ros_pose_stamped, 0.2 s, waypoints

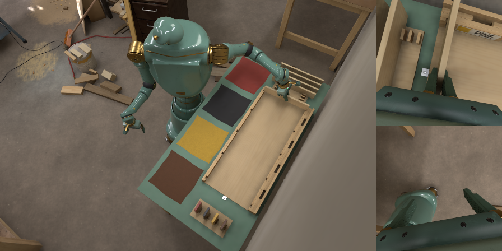R 341 -330 722, 0 0 -100, 0 -100 0, 110. L 101 689 865, 18 35 -92, 88 -47 0, 12. Base. Camera 1109 302 2396, -44 -14 -89, -12 99 -9
right_pose: {position: {x: 0.3415, y: -0.3296, z: 0.7217}, orientation: {x: -1.000, y: 0.000, z: 0.000, w: 0.000}}
right_gripper: {position: 0.1100}
left_pose: {position: {x: 0.1008, y: 0.6889, z: 0.8648}, orientation: {x: -0.840, y: -0.504, z: -0.171, w: 0.103}}
left_gripper: {position: 0.0115}
base: {forward: 0.0000, left: 0.0000, turn_left: 0.000}

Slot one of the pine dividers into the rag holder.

right_pose: {position: {x: 0.3416, y: -0.3293, z: 0.7217}, orientation: {x: -1.000, y: 0.000, z: 0.000, w: 0.000}}
left_pose: {position: {x: 0.1006, y: 0.6889, z: 0.8587}, orientation: {x: -0.841, y: -0.505, z: -0.165, w: 0.099}}
left_gripper: {position: 0.0000}
base: {forward: 0.0002, left: 0.0000, turn_left: -0.001}
